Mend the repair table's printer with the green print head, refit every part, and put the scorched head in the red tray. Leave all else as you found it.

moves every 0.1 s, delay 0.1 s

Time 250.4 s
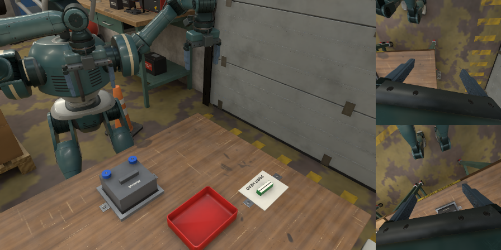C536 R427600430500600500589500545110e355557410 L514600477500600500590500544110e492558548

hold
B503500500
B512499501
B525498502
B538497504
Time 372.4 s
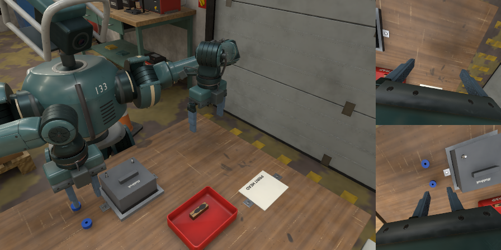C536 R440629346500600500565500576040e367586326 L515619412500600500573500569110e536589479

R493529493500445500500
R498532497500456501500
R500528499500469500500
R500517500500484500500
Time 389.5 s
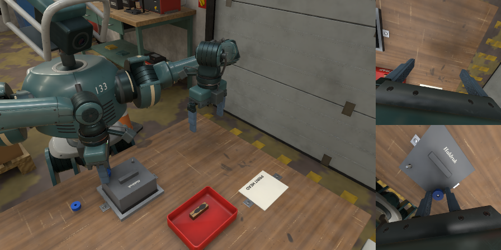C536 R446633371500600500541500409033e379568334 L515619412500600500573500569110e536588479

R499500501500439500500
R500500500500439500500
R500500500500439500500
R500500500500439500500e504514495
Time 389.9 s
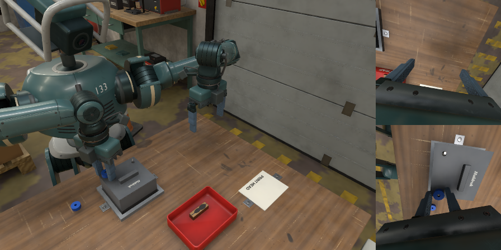C536 R445633371500600500593500464033e380573332 L515619412500600500573500569110e536589479

R500500500499439500500
R500500500499439500500
R500501500500439500500
R500500500500439500500e504513497
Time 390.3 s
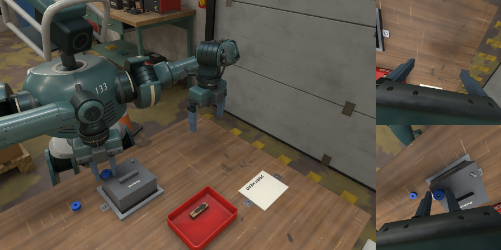C536 R445633371500600500587500549033e382580330 L515619412500600500573500569110e536589479

R500500500500439500500
R500500500499439500500
R500500500499439500500
R500500500500447500485e503509499
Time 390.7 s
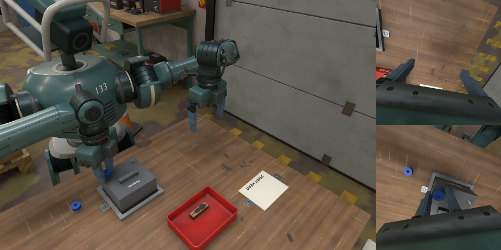C536 R445633371500600499517500599033e383586328 L515619412500600500573500569110e536589479

R500500500500488500500
R500500500500533500500
R500500500500556500500
R500500500500561500500e497485503
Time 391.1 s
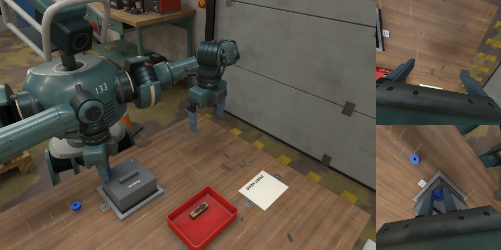C536 R446633371500600499507501600023e383586328 L515619412500600500573500569110e536589479

R500500500500562500500
R500500500500562500500
R500500500501561500500e496485504
R500500499501561500500
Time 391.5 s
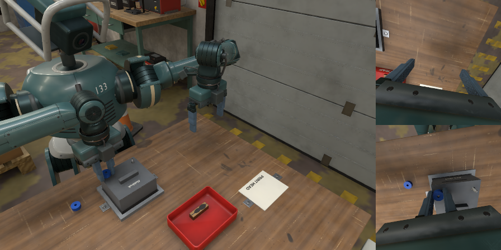C536 R446633371500600499582501558023e382580330 L515619412500600500573500569110e536588479

R500500499500561500500
R500500500500561500500e496484506
R499500500500561500500
R499500500500562500500
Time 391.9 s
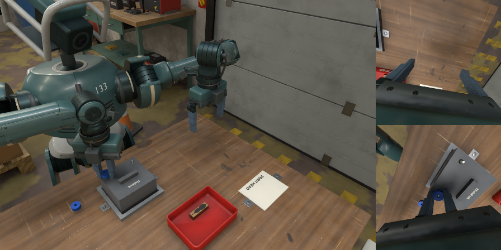C536 R446633371500600500596500473023e381573332 L515619412500600500573500569110e536589479

R499500500500561500500e496482508
R499500500500561500500
R499500500500561500500
R499500500500561500500e497480511
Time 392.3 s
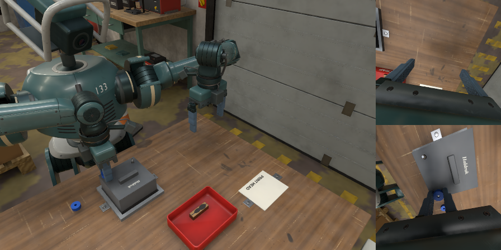C536 R446633371500600500540500408023e379566335 L515619412500600500573500569110e536589479

R499500500500561500500
R499500500500561500500
R499500500501561500500e499479516
R499500501501561500500
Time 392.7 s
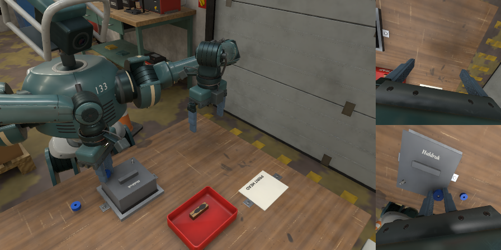C536 R446633370501600500464500407023e378560339 L515619412500600500573500569110e536588479

R499500501501561501500
R499500501501561501500
R500500501501561500500e502479523
R500500501501561500500
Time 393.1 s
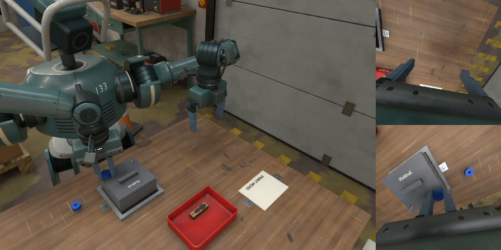C536 R445634370501600499402501480023e379549349 L515619412500600500573500569110e536588479

R500500501501561500500
R500500501501557500500
R500500501500536500500
R501500501500514500500
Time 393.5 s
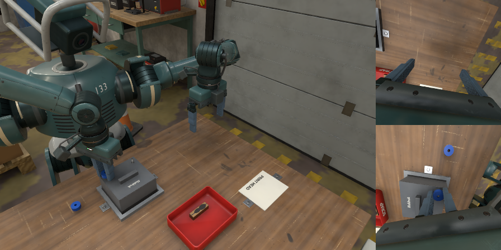C536 R445634370501600499419501559023e380542359 L515619412500600500573500569110e536588479

R500500500
hold
R500500500500495500510
R500500500500475500500
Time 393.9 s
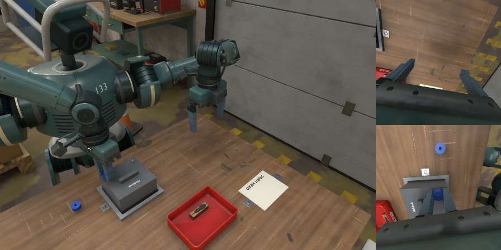C536 R445634370501600499422501563023e380542359 L515619412500600500573500569110e536588479

R500500500500453500500
R500500499500442500500
R500500499499439500500
R500500500499439499500e498519479
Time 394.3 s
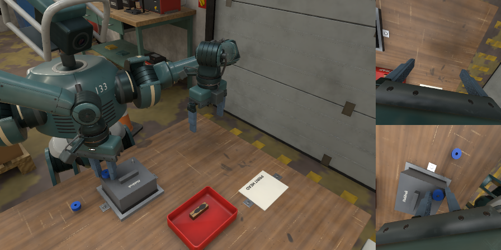C536 R445634370500600500401500511033e379547351 L515619412500600500573500569110e536588479

R500500500500439500500
R500500500500439500500
R500501500500439500500
R500501501500439500500e501519486
